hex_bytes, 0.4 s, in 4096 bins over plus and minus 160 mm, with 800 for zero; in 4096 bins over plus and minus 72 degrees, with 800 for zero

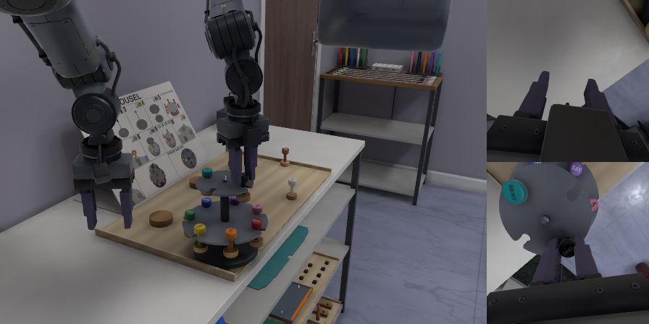R 1 390 877, 0 100 0, 86 0 50, 22. L -241 418 736, 0 100 0, 100 0 8, 53. Base. Camera 1420, 0 38 92, 100 0 0

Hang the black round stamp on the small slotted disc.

8167F7854800800800FC78008008008008008006FA800800800
